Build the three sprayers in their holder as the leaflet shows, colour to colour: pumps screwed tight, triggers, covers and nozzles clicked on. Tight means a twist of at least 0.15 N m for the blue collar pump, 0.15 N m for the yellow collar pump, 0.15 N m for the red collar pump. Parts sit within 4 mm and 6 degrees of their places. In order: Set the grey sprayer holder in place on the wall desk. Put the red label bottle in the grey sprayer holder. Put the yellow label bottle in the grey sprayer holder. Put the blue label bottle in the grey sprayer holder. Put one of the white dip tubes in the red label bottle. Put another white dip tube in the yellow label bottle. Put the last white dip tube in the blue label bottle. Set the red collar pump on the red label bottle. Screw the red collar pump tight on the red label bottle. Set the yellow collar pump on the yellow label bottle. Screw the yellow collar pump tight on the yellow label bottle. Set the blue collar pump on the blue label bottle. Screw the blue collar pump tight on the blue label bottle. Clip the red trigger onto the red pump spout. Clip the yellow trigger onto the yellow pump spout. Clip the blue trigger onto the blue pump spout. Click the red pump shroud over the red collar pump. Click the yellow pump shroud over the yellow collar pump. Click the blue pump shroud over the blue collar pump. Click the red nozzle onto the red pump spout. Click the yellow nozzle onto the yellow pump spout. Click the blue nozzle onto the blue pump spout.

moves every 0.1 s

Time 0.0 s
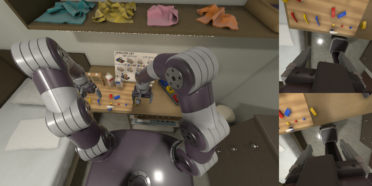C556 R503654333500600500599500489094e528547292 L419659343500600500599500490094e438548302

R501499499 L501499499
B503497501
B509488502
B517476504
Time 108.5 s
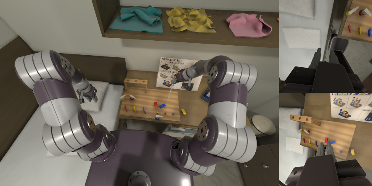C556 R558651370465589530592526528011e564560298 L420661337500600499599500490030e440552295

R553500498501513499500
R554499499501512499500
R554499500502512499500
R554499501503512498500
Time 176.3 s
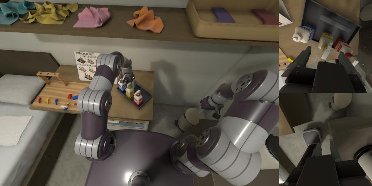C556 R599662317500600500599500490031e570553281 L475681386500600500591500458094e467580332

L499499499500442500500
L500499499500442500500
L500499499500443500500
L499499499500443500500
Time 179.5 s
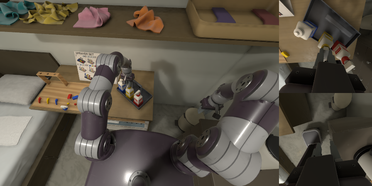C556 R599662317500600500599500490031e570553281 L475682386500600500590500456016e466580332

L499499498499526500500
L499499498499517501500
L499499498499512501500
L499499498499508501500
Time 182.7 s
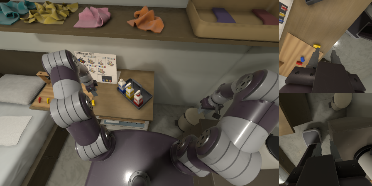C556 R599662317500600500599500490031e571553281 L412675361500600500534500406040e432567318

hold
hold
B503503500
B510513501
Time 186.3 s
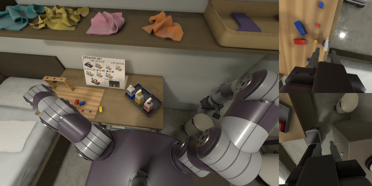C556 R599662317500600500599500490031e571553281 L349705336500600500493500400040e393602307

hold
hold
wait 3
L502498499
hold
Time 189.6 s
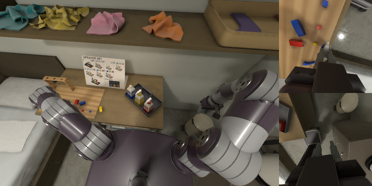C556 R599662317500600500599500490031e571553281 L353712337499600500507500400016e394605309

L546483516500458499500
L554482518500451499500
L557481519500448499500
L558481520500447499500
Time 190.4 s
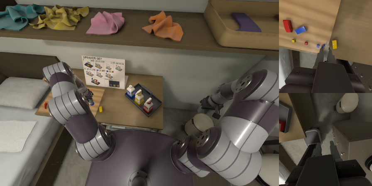C556 R599662317500600500599500490031e571553281 L399696355498600500600502504016e421581321

L558481520500446499500
L558481520501447499500
L557481521501447499500
L557481521500446499500
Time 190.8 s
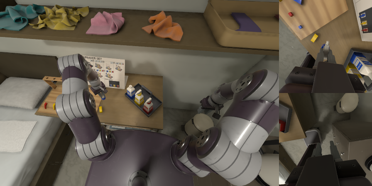C556 R599662317500600500599500490031e570553281 L421689363498600500573501569016e437574325

L557481520500446499500
L557481521501447499500
L557481521501447499500
L557481521500446500500
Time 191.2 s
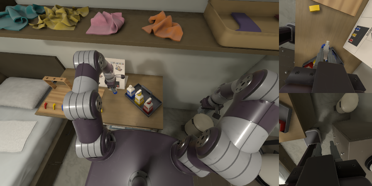C556 R599662317500600500599500490031e570553281 L449680374499600500489500599016e452571326

L556481521500447500500
L554482520501449500500
L548484518501454499500
L535488513501467499500
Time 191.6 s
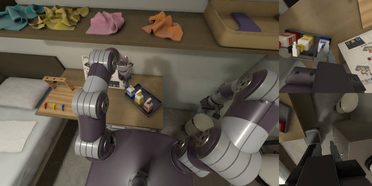C556 R599662317500600500599500490031e570553281 L472672383499600499423500564016e465573328

L520493507501481500500
L508498503501491500500
L502501501
hold
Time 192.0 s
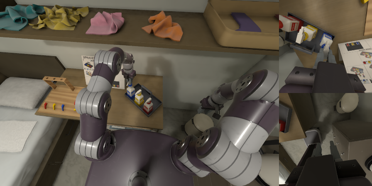C556 R599662317500600500599500490031e570553281 L478671385499600500412499548016e468574329

hold
hold
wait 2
L498499498
L497500498
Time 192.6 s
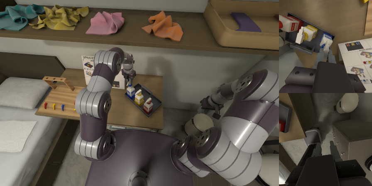C556 R599662317500600500599500490031e570553281 L478671385499600500413499549016e468574329

L498500499
hold
hold
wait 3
L500503503500502500500
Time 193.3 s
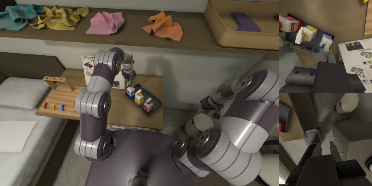C556 R599662317500600500599500490031e570553281 L478672385499600500413499549016e468574329

L500507507500504500500
L500509505
L499508501
L499506499
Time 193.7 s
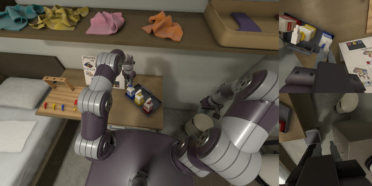C556 R599662317500600500599500490031e570553281 L478676387499600500414499552016e468578331

L499503498
L500501499
hold
hold
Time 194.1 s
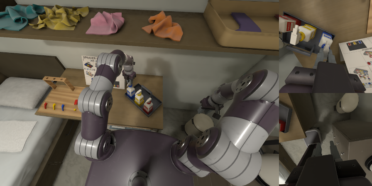C556 R599662317500600500599500490031e570553281 L478677387499600500414499552016e468578332

L499499499
hold
L499500499
L499501499
L499501499
L499502499
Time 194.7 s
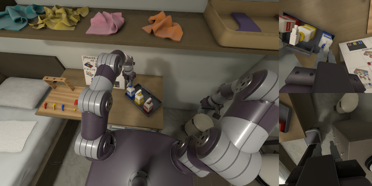C556 R599662317500600500599500490031e570553281 L478677387499600500414499552016e468579332

L500503499
L500504498
L499504498
L499503499
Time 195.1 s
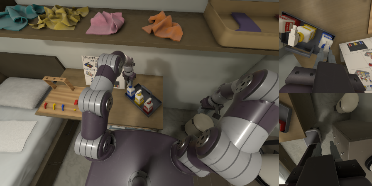C556 R599662317500600500599500490031e570553281 L478679387499600500414499552016e468580332

L499502499
hold
hold
L499501499499524500500
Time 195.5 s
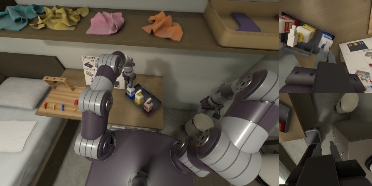C556 R599662317500600500599500490031e570553281 L478680387499600500414499552016e468580332

L499501499499547499500
L499501499500554499500
L499501498500555499500
L499501499500556499500
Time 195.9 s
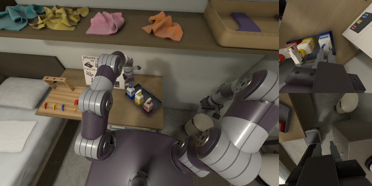C556 R599662317500600500599500490031e570553281 L478680387500600501475499597016e468580333

L499501499500556499500
L500501499500555499500
L500501499500555499500
L499501499500555499500
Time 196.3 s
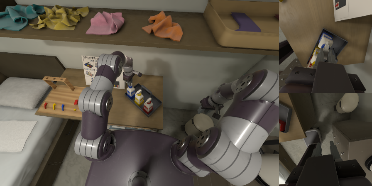C556 R599662317500600500599500490031e570553281 L478680388500600501555499583016e468580333

L499501498500555499500
L500501498500555500500
L500501499499556500500
L499501499499556499500
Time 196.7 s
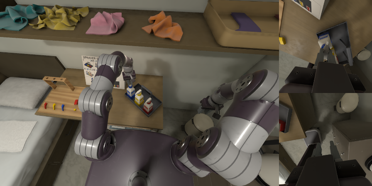C556 R599662317500600500599500490031e570553281 L478680388500600501599499514016e468580333

L499501498499555499500
L499501498500555500500
L499501498500552500500
L499501498499534500500
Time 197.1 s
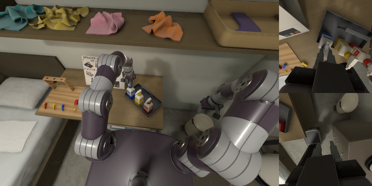C556 R599662317500600500599500490031e570553281 L478680388501600500578499437016e468581333

L499501498499515500529
hold
hold
hold
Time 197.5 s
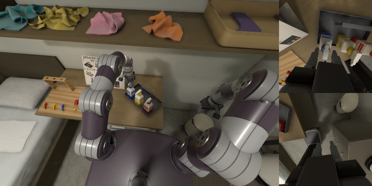C556 R599662317500600500599500490031e570553281 L478681387501600499569499427045e468581333

L499499499500496500540
L499499499500476500540
L499499499500454501519
L499499499500445501500
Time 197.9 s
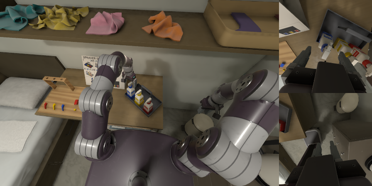C556 R599662317500600500599500490031e570553281 L478681387501600500585499447094e468581333

L500499498500443501500
L500499498500442500500
L500499499500443500500
L499499499500443500500
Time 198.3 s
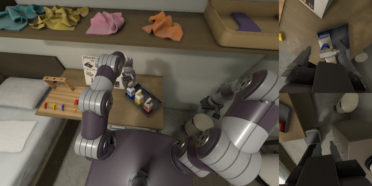C556 R599662317500600500599500490031e570553281 L478681387500600500591500542094e468581333

L499499499500443500500
L499499499500443500500
L500499499500442500460
L500499499500442500460
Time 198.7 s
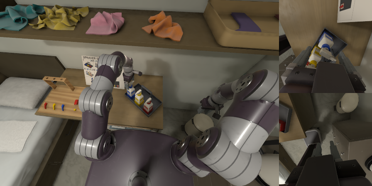C556 R599662317500600500599500490031e570553281 L478681387501600500524500597082e468581333

L499499499500443501460
L499499500500443501486
L500499499500447500500
L499499499500465500500
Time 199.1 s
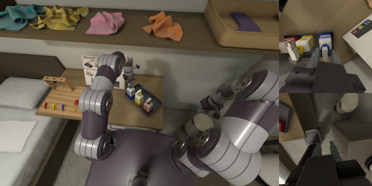C556 R599662317500600500599500490031e570553281 L478680387500600500450500587040e468581333

L499499499500485500460
L499499499500496500500
hold
hold
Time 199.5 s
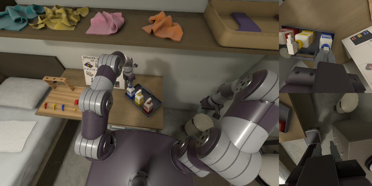C556 R599662317500600500599500490031e570553281 L478680387500600500432501573016e468581333

L500500499500504500500
L500500499500524500500
L499500499500546499500
L499500499500556499500
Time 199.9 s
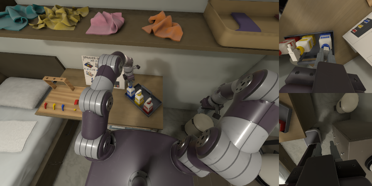C556 R599662317500600500599500490031e570553281 L478680388500600500453500588016e468581333

L499500499500558499500
L500500498500558499500
L500500498500557499500
L500500498500557499500
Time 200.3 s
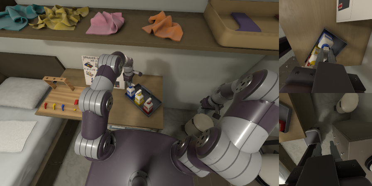C556 R599662317500600500599500490031e570553281 L478681387500600500539500592016e468581333

L499500499499557499500
L499500499499558499500
L499500498499558499500
L500500498499557499500
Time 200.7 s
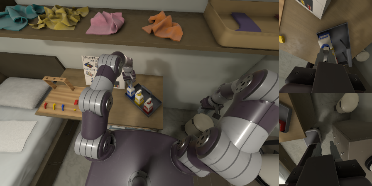C556 R599662317500600500599500490031e570553281 L478681388500600501596500528016e468581333

L500500498499557500500
L499500498499558500500
L499500498499554500500
L499500498499535500500
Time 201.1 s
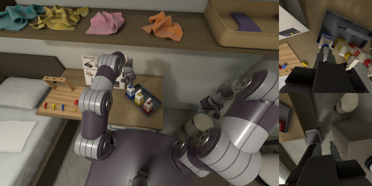C556 R599662317500600500599500490031e570553281 L478681388500600501577500437016e468581333

L499500498499515500529
hold
hold
L499498500500500500500
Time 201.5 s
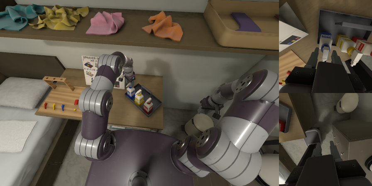C556 R599662317500600500599500490031e570553281 L478681387500600500568499427045e468581333

L499498499500496500540
L500499499500475500540
L500499499500454500519
L499499499500445500500
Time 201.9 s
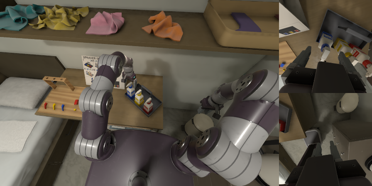C556 R599662317500600500599500490031e570553281 L478681387501600500590499456094e468581333

L499499499500443501500
L499499499500442501500
L500499499500442500500
L500499499500443500500
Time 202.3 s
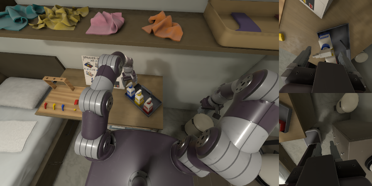C556 R599662317500600500599500490031e570553281 L478681387500600500591500543094e468581333

L499499499500443500500
L499500499500443500500
L499500499500443500460
L500499499500443500460
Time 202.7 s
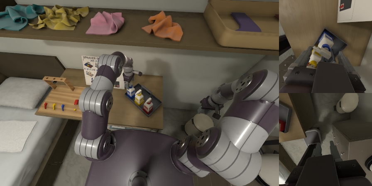C556 R599662317500600500599500490031e570553281 L478681387500600500525500597073e468581333

L500499499500442500467
L499499499500442501500
L499499499500447501500
L500499499500466500500
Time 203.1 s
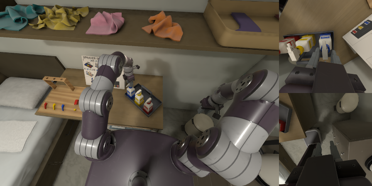C556 R599662317500600500599500490031e570553281 L478681387500600500442500582040e468581333

L500499499500485500460
L499499499
hold
L499499499500500500500
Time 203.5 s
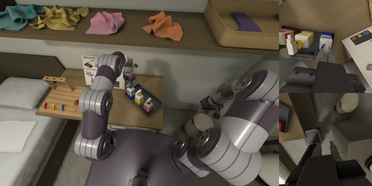C556 R599662317500600500599500490031e570553281 L478681387500600500432501573016e468581333

hold
hold
L499499499500525500500
L499500499501549499500
L499500499501557499500
